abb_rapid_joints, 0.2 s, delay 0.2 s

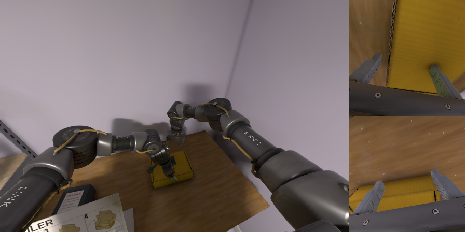R joints 89 8 -118 51 -63 19 -43, 659 -168 936, 0 7 -100, 0 -100 -7, 90. L joints 84 -5 -109 82 -52 -6 85, 495 -108 920, 7 -31 -95, 100 1 7, 93. Torso joints 833. Base. Camera 140 -22 1547, 79 -22 -57, -26 -97 0
T_ROB_R: MoveAbsJ [89.2,8.1,-118.3,50.8,-63.5,19.4,-42.8], vmax, fine, tool0;
T_ROB_R: g_MoveTo 89.6;
T_ROB_L: MoveAbsJ [84.4,-5.1,-109.4,81.7,-52.2,-6.2,85.5], vmax, fine, tool0;
T_ROB_L: g_MoveTo 92.5;
Set_torso [832.6];
Set_base [0.0,0.0,0.0];

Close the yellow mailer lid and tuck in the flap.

T_ROB_R: MoveAbsJ [97.0,27.3,-113.8,81.9,-63.4,7.1,-34.6], vmax, fine, tool0;
T_ROB_R: g_MoveTo 59.6;
T_ROB_L: MoveAbsJ [87.4,-4.6,-107.3,85.1,-54.9,-6.4,88.1], vmax, fine, tool0;
T_ROB_L: g_MoveTo 89.8;
Set_torso [833.7];
Set_base [0.1,0.0,0.0];
